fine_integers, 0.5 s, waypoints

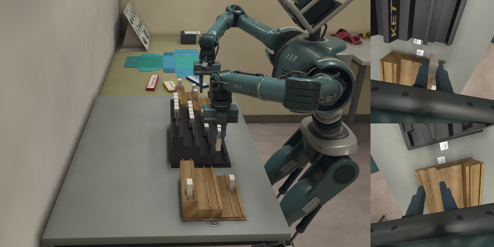R 387 -195 133, 0 0 -100, 100 1 0, 30. L 385 231 125, 1 1 -100, -100 0 -1, 15. Base. Camera 559 1371 758, -5 -89 -45, -100 5 2
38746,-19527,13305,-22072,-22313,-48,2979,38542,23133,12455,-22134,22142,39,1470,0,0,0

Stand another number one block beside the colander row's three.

42682,-37721,11881,-22035,-22461,-95,2979,35249,7062,10638,-22175,22191,-67,0,-15,-8,1
